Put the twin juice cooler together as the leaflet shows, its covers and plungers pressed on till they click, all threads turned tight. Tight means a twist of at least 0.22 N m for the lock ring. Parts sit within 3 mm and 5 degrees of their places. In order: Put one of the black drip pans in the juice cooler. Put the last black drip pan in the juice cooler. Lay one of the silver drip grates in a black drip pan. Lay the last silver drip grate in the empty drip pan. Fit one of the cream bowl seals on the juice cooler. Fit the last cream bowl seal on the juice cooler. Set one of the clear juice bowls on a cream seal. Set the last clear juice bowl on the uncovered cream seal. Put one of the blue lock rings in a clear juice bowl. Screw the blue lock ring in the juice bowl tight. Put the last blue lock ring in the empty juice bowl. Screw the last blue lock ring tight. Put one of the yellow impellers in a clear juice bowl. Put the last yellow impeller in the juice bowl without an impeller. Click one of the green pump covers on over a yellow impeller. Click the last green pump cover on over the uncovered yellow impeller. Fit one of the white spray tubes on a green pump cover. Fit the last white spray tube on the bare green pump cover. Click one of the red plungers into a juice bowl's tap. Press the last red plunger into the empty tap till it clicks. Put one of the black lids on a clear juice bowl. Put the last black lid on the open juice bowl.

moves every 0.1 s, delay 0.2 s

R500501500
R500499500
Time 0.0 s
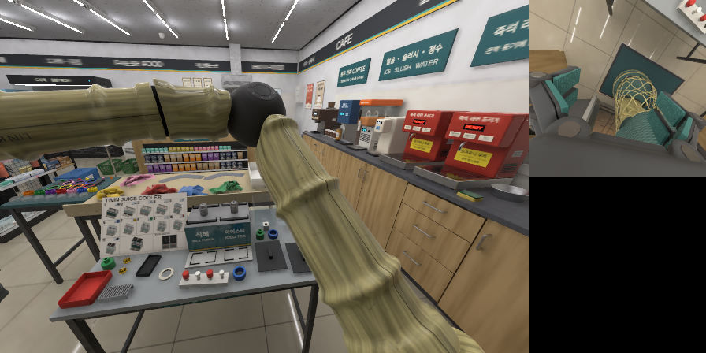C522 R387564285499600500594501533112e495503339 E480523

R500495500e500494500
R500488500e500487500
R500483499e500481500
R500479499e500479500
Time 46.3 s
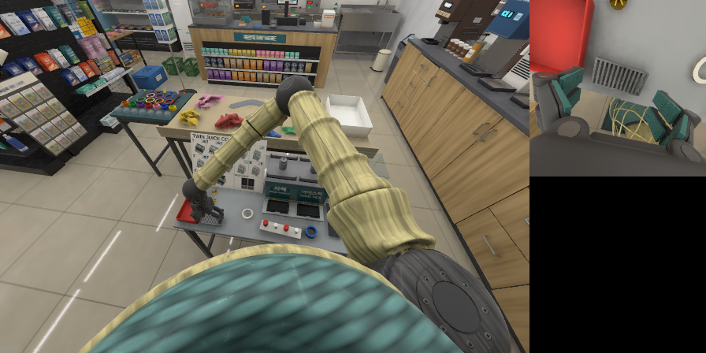C550 R432693351501600500599499486105e522563384 E479550

hold
R500501501
hold
hold
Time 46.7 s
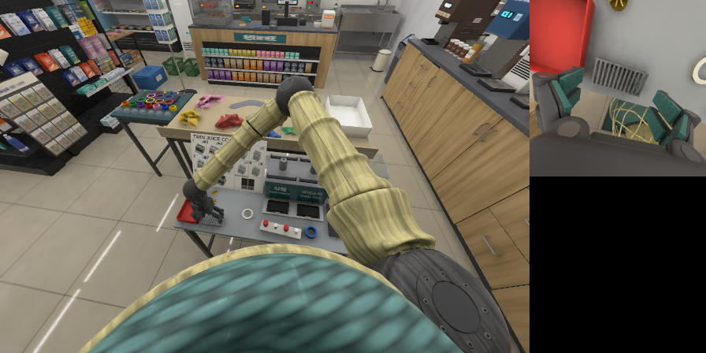C550 R432693351500600500599500486105e522563384 E479550

hold
hold
hold
R501501500
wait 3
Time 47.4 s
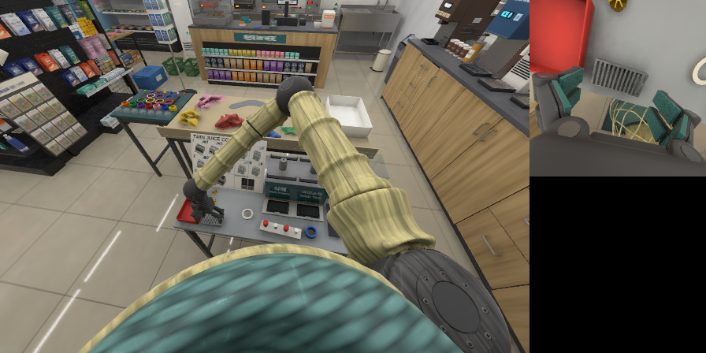C550 R432693351500600500599500486105e522563384 E479550

R500507499
R500514499
R500522500
R500526500e496519500
R500522499501500500500e496516501
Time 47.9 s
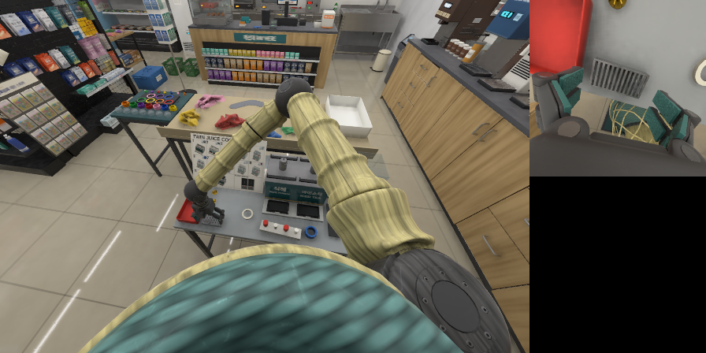C550 R433696351500600500599500486105e522565384 E479550

R500514500
R500506500
hold
R500501499500500500482
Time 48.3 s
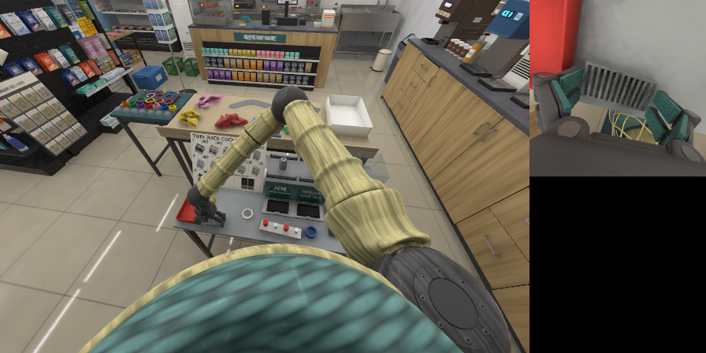C550 R433704351501600501599500486105e519570384 E479550

hold
hold
hold
hold
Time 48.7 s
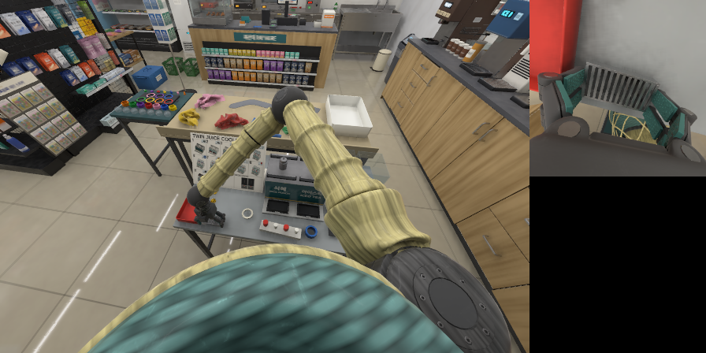C550 R432704351500600501599500486099e519571384 E479550

hold
R502494500
R507487501
R522483502e525486505
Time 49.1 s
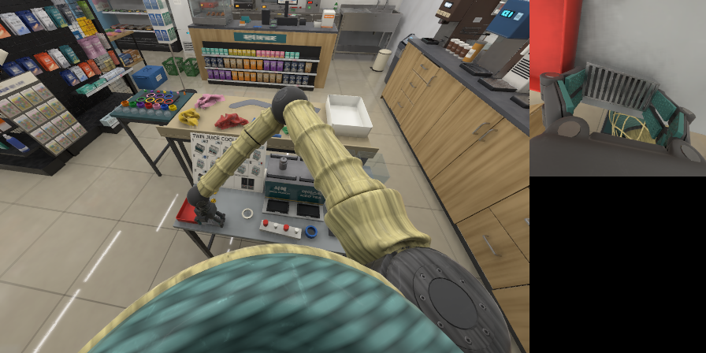C550 R433704351500600501599500486099e519571384 E479550

R539482503
R548481505
R550480505499501500500e547478503
R550479505e551479501
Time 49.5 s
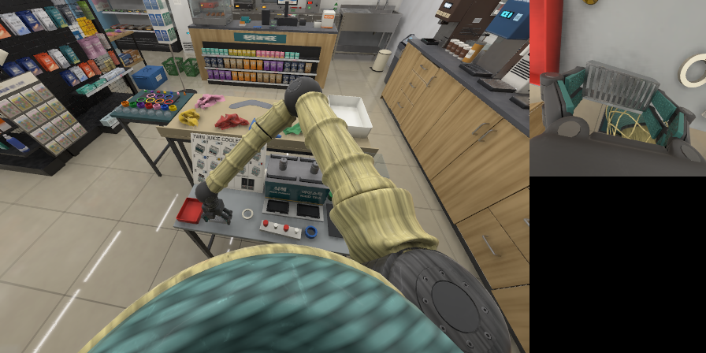C550 R445697352500600501599500486099e529565386 E479550

R551480504e553479499
R552482504e551480496
R553484505e552482493
R553486505e556483491
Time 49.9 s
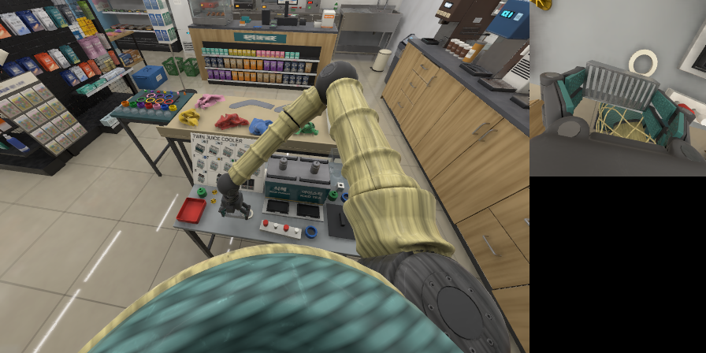C550 R467688354499600501599501485099e551555386 E479550

R554489505e556487488
R555494505500501499500e557489486
R555497505e556493483
R554500505e556495481
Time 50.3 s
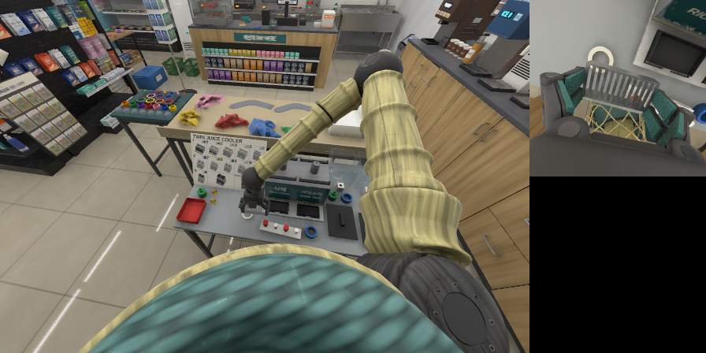C550 R491682357499600501599501485099e576548382 E479550

R554503505e555499478
R555507506e555503475
R555510505
R554512505
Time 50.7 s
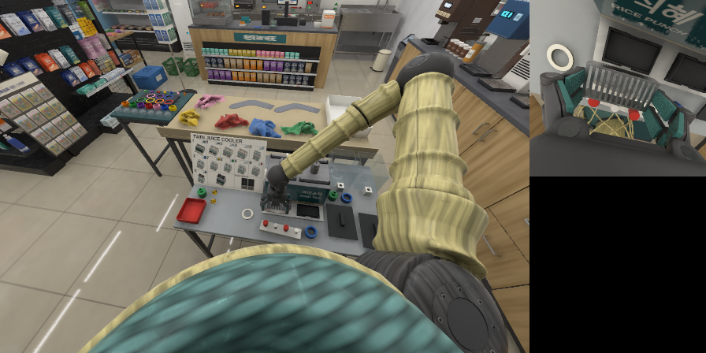C550 R515683359500600501599501485099e602546373 E479550

R553513506
R553514506500501499500e549511466
R551513505e548511464
R543511504
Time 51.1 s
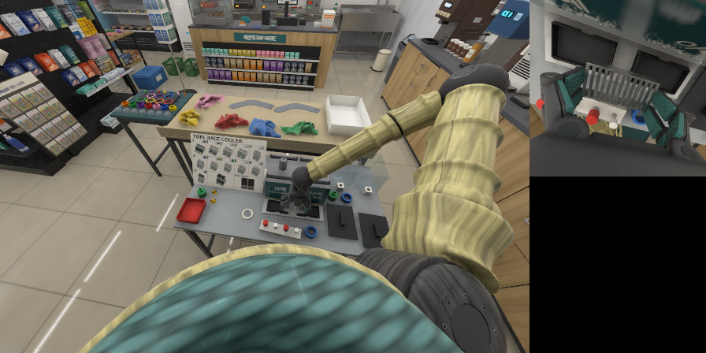C550 R538687361500600500599500485099e625548360 E479550

R531509503
R516505502
R505501501
hold
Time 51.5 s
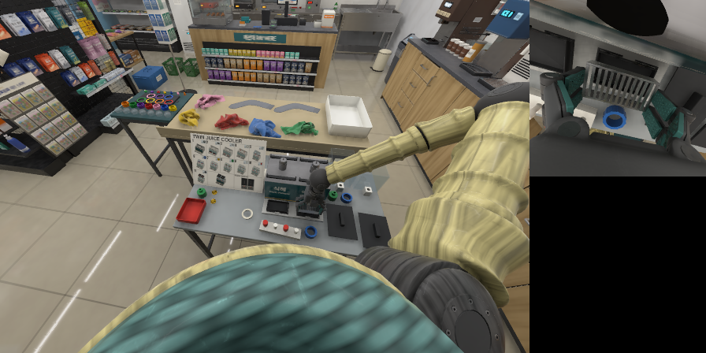C550 R555692362500600500599500484099e641553347 E479550

hold
hold
hold
hold
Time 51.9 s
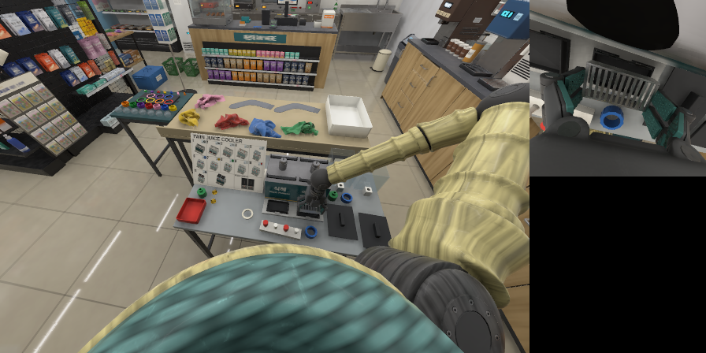C550 R556692363500600500599500484099e642553346 E479550

hold
hold
hold
R499500500
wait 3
R500503501503500501500
R500505501506500502500
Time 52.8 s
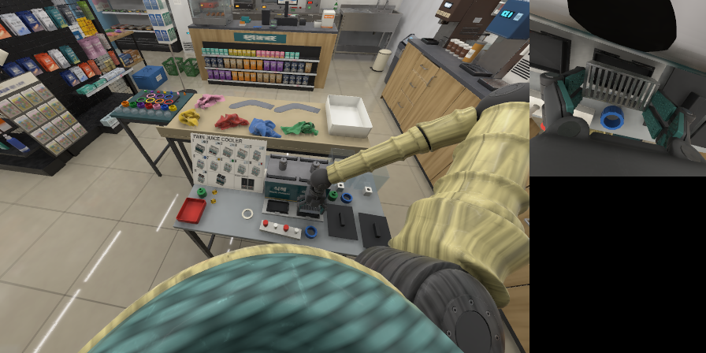C550 R556692363500600500599500484099e642553346 E479550

R500507502508500503500
R499508503509500503500
R499509501506500502500
R500509500
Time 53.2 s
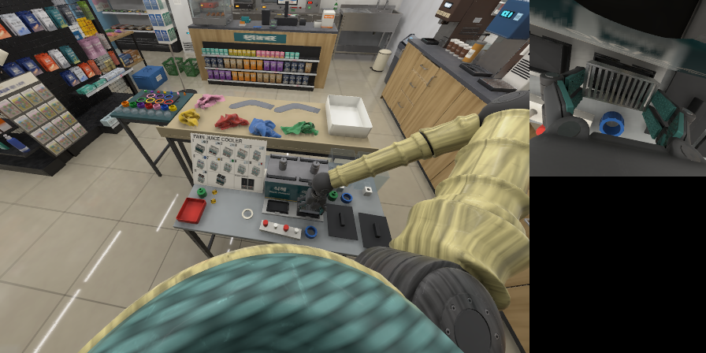C550 R556694364497600509599504484099e645556344 E479550

R501507498
R501504497499500499500
R501503498496500498500
R500504501493500497500
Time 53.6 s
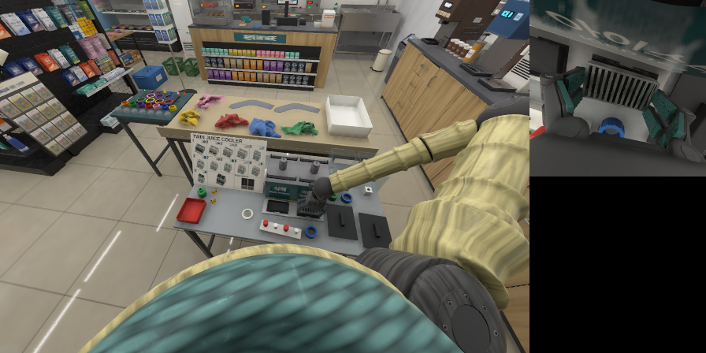C550 R556698363496599513599506484099e646559343 E479550

R499504502492500497500
R499504502493500498500
R500505501496500499500
R499505500
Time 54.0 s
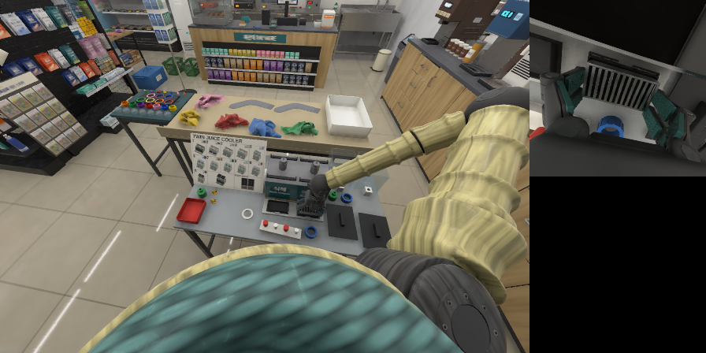C550 R556699364500600503599501484099e640556349 E479550

R499504500
hold
hold
hold
